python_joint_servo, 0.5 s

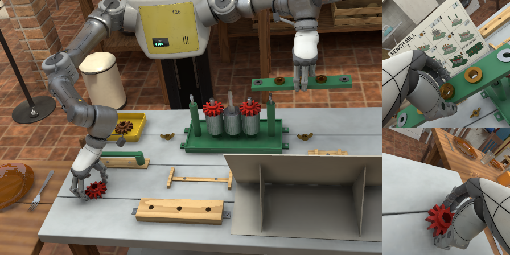R joints 80 35 -64 57 -133 85 -102, 812 -175 16, 0 0 -100, 75 -66 0, 61, tips 12 13 135, 25 90 136, 7 90 135, -11 43 69. L joints 54 96 -33 113 87 -72 33, 598 476 232, -1 1 -100, -100 6 1, 42, tips 14 -21 134, 27 -79 136, 7 -79 135, -11 -47 60. Torso joints 561. Camera 1725 368 1006, -76 -17 -63, -10 99 -14
right.servo_j([1.396, 0.609, -1.110, 0.999, -2.328, 1.489, -1.772])
right.gripper.move(0.061)
right.move_thumb(0.012, 0.013, 0.135)
right.move_index(0.025, 0.090, 0.136)
right.move_middle(0.007, 0.090, 0.135)
right.move_ring(-0.011, 0.043, 0.069)
left.servo_j([0.939, 1.674, -0.574, 1.967, 1.518, -1.255, 0.570])
left.gripper.move(0.042)
left.move_thumb(0.014, -0.021, 0.134)
left.move_index(0.027, -0.079, 0.136)
left.move_middle(0.007, -0.079, 0.135)
left.move_ring(-0.011, -0.047, 0.060)
torso.move(0.561)

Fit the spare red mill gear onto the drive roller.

right.servo_j([1.393, 0.610, -1.110, 0.999, -2.329, 1.487, -1.770])
right.gripper.move(0.041)
right.move_thumb(0.014, 0.024, 0.134)
right.move_index(0.025, 0.078, 0.135)
right.move_middle(0.007, 0.078, 0.135)
right.move_ring(-0.011, 0.044, 0.071)
left.servo_j([0.947, 1.672, -0.572, 1.964, 1.520, -1.264, 0.569])
left.gripper.move(0.027)
left.move_thumb(0.013, -0.063, 0.119)
left.move_index(0.023, -0.057, 0.130)
left.move_middle(0.006, -0.058, 0.127)
